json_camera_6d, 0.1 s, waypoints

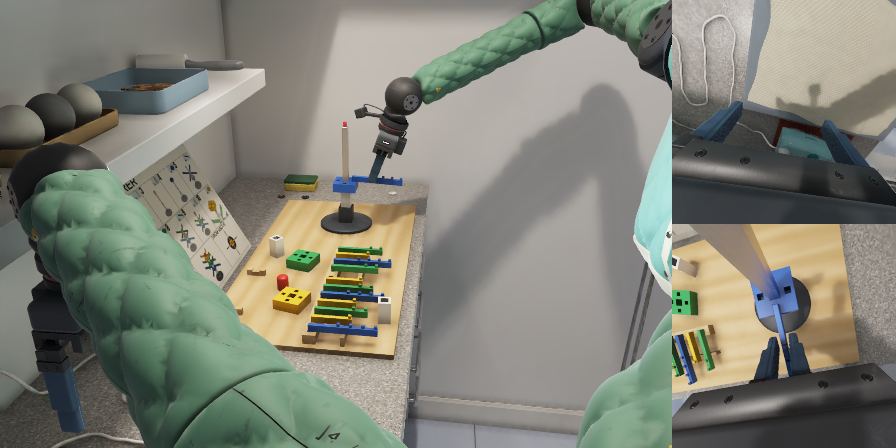R 92 -118 1516, -31 85 43, 17 -39 90, 15. L -243 162 640, 2 92 40, -14 40 -91, 110. Base. Camera 642, -2 -92 -40
{"right": {"position": [0.092, -0.118, 1.516], "rotation": [-0.934, -0.356, 0.027, 0.174, -0.390, 0.904], "gripper": 0.015}, "left": {"position": [-0.243, 0.162, 0.640], "rotation": [0.991, 0.034, -0.133, -0.136, 0.395, -0.909], "gripper": 0.110}, "base": [0.000, 0.000, 0.000]}

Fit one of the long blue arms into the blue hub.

{"right": {"position": [0.092, -0.119, 1.516], "rotation": [-0.933, -0.360, 0.017, 0.168, -0.393, 0.904], "gripper": 0.020}, "left": {"position": [-0.243, 0.162, 0.640], "rotation": [0.991, 0.035, -0.133, -0.136, 0.396, -0.908], "gripper": 0.110}, "base": [0.000, 0.001, 0.000]}
